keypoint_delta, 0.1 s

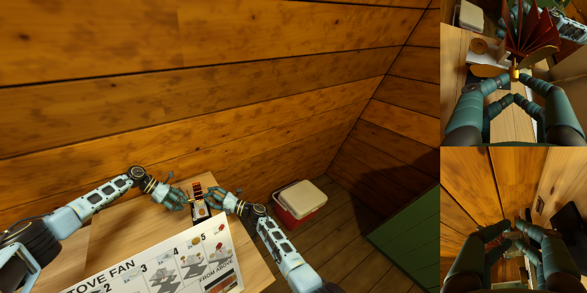R -51 591 405, -89 6 45, 2 100 -9, 6, tips 19 -11 131, 19 11 131, -19 10 131, -19 -11 131. L -153 593 360, 79 59 -16, 24 -53 -81, 11, tips 19 14 129, 19 -13 129, -19 -5 126, -19 5 126. Base. Camera 714, 0 62 78, 100 0 0

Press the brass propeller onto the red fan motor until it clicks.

R496500499500495501501504500t500500500i500500500m500501500r500499500 L503501500498505509503494492t500471482i500541468m500533473r500467473 B500500500
